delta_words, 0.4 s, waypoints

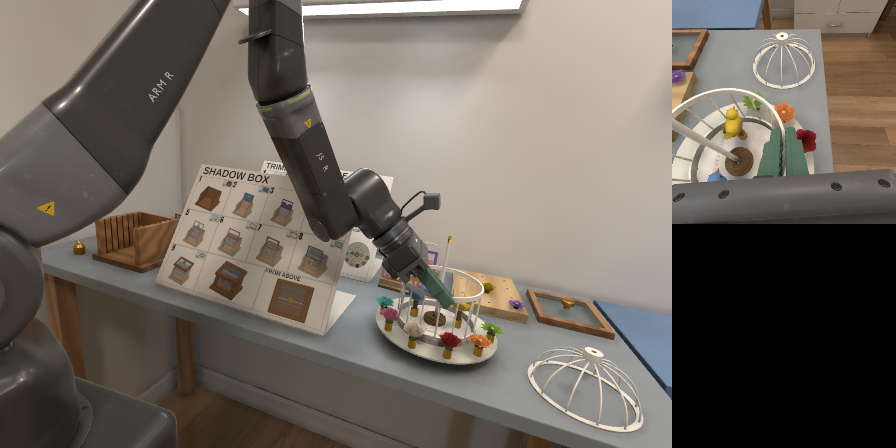R 207 246 517, 71 68 -19, -24 -2 -97, 4. Base. Camera 1162, 2 25 97, 100 -9 0

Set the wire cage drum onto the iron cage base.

R down 1 open 16 B500500500
